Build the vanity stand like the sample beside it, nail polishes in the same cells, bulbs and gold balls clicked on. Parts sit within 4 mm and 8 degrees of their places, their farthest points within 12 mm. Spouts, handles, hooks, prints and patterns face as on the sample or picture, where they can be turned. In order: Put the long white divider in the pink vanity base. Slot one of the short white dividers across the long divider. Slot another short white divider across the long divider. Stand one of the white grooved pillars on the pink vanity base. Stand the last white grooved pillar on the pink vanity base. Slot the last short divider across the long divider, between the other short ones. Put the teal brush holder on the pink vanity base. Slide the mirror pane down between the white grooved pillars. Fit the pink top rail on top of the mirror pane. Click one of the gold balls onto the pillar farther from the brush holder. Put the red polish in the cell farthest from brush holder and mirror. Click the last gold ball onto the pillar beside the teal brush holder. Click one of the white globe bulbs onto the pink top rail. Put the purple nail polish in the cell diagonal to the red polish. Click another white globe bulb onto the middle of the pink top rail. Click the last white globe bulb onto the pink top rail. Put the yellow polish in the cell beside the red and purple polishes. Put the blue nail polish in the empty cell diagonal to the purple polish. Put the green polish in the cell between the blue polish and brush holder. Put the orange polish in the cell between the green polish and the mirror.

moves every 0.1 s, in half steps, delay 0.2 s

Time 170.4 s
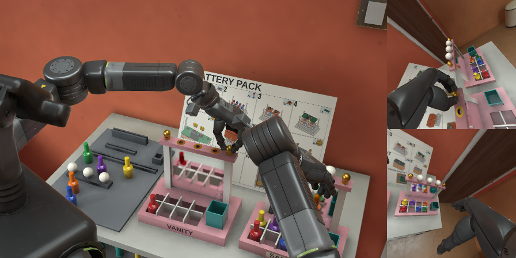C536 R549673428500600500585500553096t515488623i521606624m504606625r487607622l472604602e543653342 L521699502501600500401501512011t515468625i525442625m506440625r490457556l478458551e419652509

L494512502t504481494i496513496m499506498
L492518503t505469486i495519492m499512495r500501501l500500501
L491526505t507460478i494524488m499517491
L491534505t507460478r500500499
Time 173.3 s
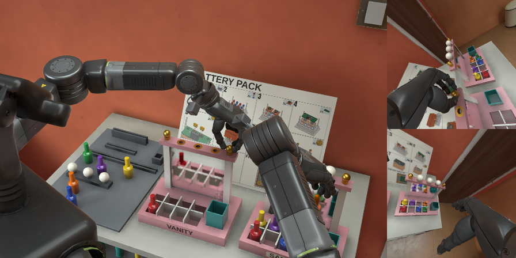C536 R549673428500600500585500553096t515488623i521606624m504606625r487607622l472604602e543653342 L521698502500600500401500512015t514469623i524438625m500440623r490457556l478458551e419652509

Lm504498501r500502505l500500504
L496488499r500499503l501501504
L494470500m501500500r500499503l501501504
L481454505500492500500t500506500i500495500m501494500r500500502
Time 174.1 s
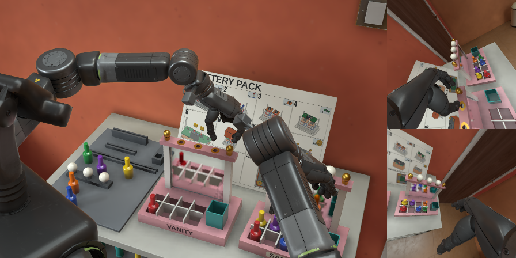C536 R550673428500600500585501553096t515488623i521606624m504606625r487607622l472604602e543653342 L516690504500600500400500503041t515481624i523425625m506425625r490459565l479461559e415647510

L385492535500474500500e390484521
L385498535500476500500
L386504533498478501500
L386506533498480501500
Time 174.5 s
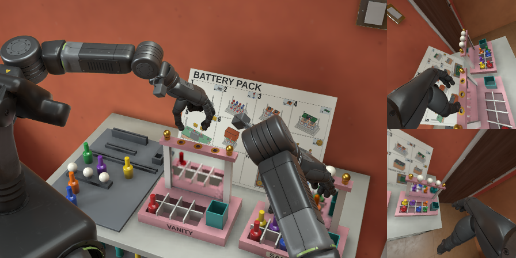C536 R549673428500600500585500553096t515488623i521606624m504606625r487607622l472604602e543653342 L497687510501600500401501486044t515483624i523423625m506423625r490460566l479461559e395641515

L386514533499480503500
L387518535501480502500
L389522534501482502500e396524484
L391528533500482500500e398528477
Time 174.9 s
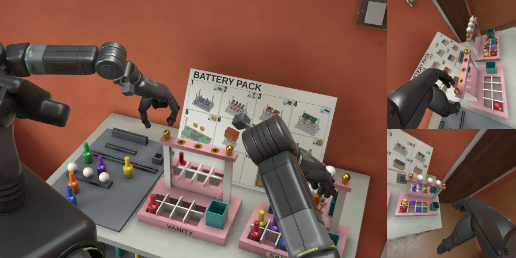C536 R549673428500600500585500553096t515488623i521606624m504606625r487607622l472604602e543653342 L472690517501600500405501469044t515483624i523423625m506423625r490460566l479461559e372644516

L392532531500482500500e402534472
L394538530499482503500e405538466
L396542531501482502500e409538461
L398548531501482502500
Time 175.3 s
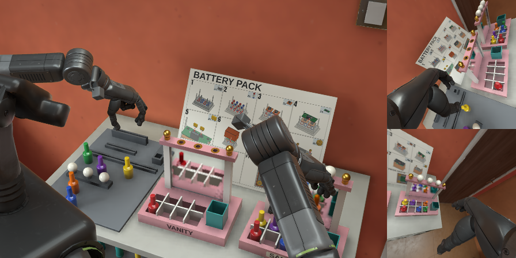C536 R549673428500600499585500553096t515488623i521606624m504606625r487607622l472604602e543653342 L450696524501600500410501457044t515483624i523423625m506423625r490460566l479461559e351650512

L400552528500482500500
L403560527498480501500
L408564527500480500500
L412572528501480502500
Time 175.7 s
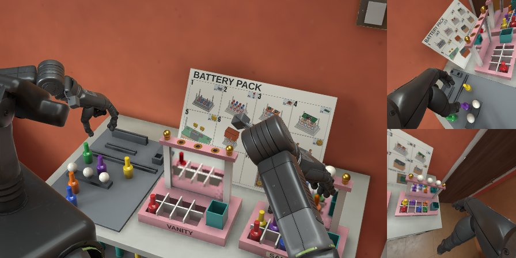C536 R549673428500600499585500553096t515488623i521606624m504606625r487607622l472604602e543653342 L429706531501600500416501446044t515483624i523423625m506423625r490460566l479461559e333659503

L418576526501478502500
L423584524500476500500
L433588520500474500500
L450582514500478500500
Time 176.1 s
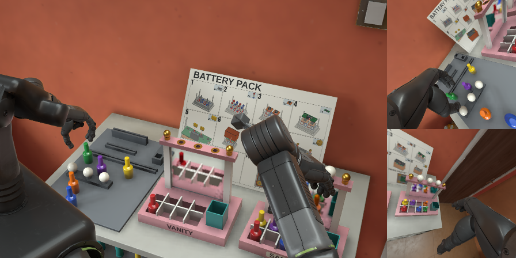C536 R549673428500600499585500553096t515488623i521606624m504606625r487607622l472604602e543653342 L414719535500600500424500436044t515483624i523423625m506423625r490460566l479461559e321665492

L469568509501486502500
L486544503
L498520501
hold
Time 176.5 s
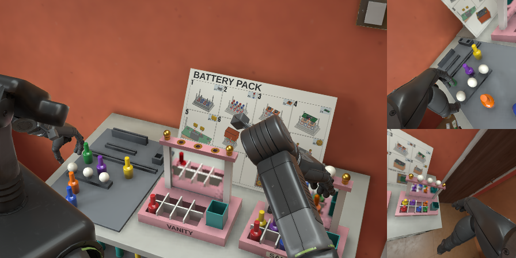C536 R549673428500600499585500553096t515488623i521606624m504606625r487607622l472604602e543653342 L402737539500600500434500425044t515483624i523423625m506423625r490460566l479461559e318666488

hold
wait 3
L504498499
hold
L504498499
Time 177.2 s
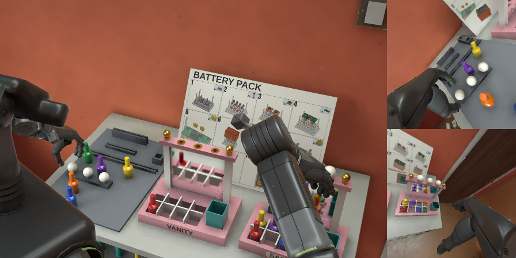C536 R549673428500600499585500553096t515488623i521606624m504606625r487607622l472604602e543653342 L402738539500600500434500425044t515483624i523423625m506423625r490460566l479461559e318666489

hold
hold
hold
L500514500
L500528500
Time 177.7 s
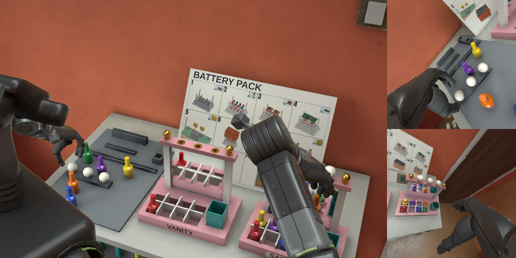C536 R549673428500600499585500553096t515488623i521606624m504606625r487607622l472604602e543653342 L403738539500600500434500425044t515483624i523423625m506423625r490460566l479461559e319666489

L500536500
L502532499
L502520499
hold
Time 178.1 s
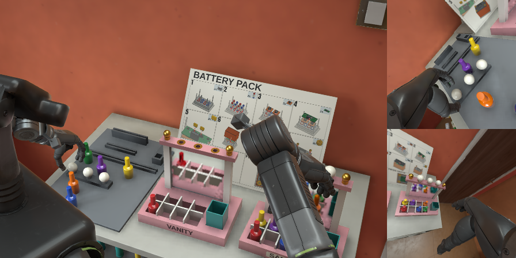C536 R549673428500600499585500553096t515488623i521606624m504606625r487607622l472604602e543653342 L403743539500600500434500425044t515483624i523423625m506423625r490460566l479461559e320665490

hold
Lt500497500i500502500m500503500
Lt500495500i500504500m500505500
Li500504500m500505500
Lt500496500i500504500m500505500
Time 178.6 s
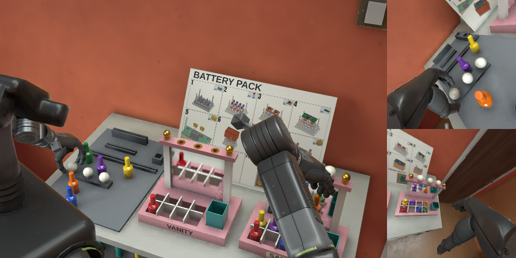C536 R549673428500600499585500553096t515488623i521606624m504606625r487607622l472604602e543653342 L403746539500600500434500425043t515482624i523424625m506424625r490460566l479461559e321665492

Lt500496500i500504500m500505500
Li500504500m500505500
Lt500496500i500504500m500505500
Lt500496500i500504500m500505500
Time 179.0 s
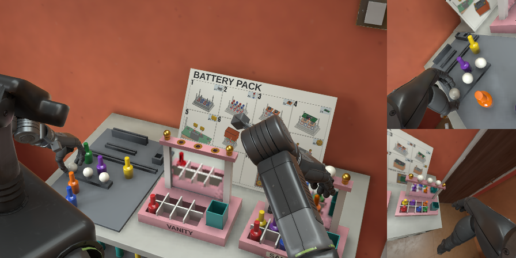C536 R549673428500600499585500553096t515488623i521606624m504606625r487607622l472604602e543653342 L403745539500600500434500425032t515477624i523429625m506431625r490460566l479461559e321665491

Lt500496500i500504500m500505500
Lt500501500i500504500m500500499
Li500504500m500499499
Lt500494499i500501500m500503499
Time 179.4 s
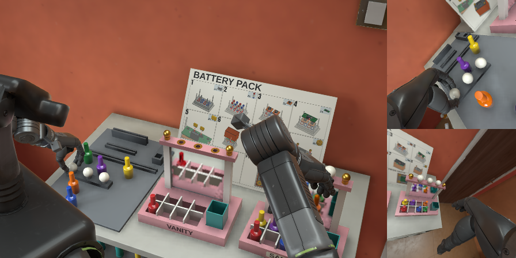C536 R549673428500600499585500553096t515488623i521606624m504606625r487607622l472604602e543653342 L403745539500600500434500425024t515474625i524434625m506436626r490460566l479461559e321665491

Lt501486497i499503499m500507498r500500498l500500498
Lr500500497l501500497
L499496498t501486497i499506498m500507498r500500497
L501482497r500500497l501499497
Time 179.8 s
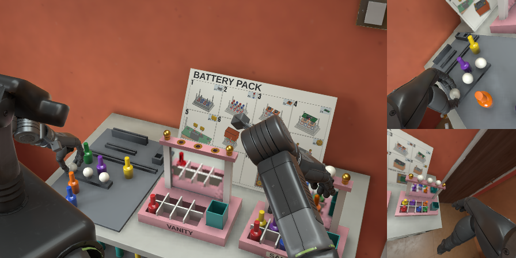C536 R549673428500600499585500553096t515488623i521606624m504606625r487607622l472604602e543653342 L403745539500600500434500425022t515473624i524435626m506436625r490460566l479461559e321665491

L504464499t501486496i499507498m499508497r500500497
L518446496500498500500r500500497l500500498
L537436491t501485496m499508497r500500497l500500498
L562432482500498500500i499507498l500500498
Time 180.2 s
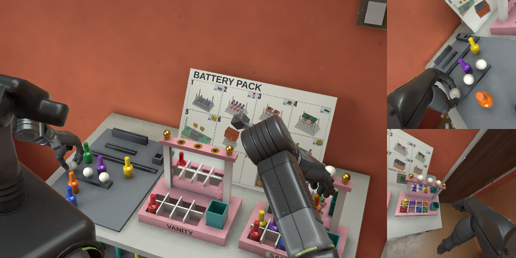C536 R549673428500600499585500553096t515488623i521606624m504606625r487607622l472604602e543653342 L403742539500600500434500425021t515472624i523435625m506437625r490460561l479460555e320665490

L579432478500496500500t501485496i499508498m500509497r500499497l500499498
L587432477t501484496
L589430476500498500500t501483495l500499499
L587426475m500509496r500499499l500499499e564470553
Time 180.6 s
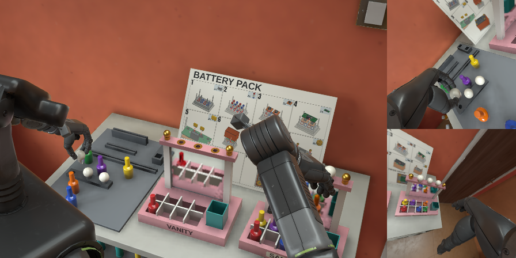C536 R549673428500600499585500553096t515488623i521606624m504606625r487607622l472604602e543653342 L414729536500600500436500423021t515472624i523435625m506437625r490460558l479460553e324664495

L585426476500498500500t501482494i499508497e568462552
L583424476i499509497m500510496r499499499e574458546
L581428477e576458539
L583426476500498500500t501481494r500498499
